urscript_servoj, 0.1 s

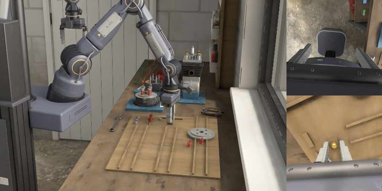R joints 44 30 -39 104 25 34 -1, 172 -587 34, 0 0 -100, -100 7 0, 26. L joints -46 28 -6 93 -13 74 46, 377 -20 291, 0 0 -100, 0 -100 0, 110. Torso joints 532. Base. Camera -1390 -1011 668, 90 31 -31, 33 -94 0
servoj([0.7618, 0.5253, -0.6844, 1.8195, 0.4440, 0.5872, -0.0107]) # right
rq_move(194) # right
servoj([-0.8087, 0.4837, -0.0993, 1.6156, -0.2246, 1.2856, 0.8050]) # left
rq_move(0) # left
set_torso([0.532])
set_base([0.000, 0.000, 0.0000])

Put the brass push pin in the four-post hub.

servoj([0.7621, 0.5246, -0.6833, 1.8201, 0.4447, 0.5871, -0.0110]) # right
rq_move(234) # right
set_base([0.000, 0.000, 0.0004])
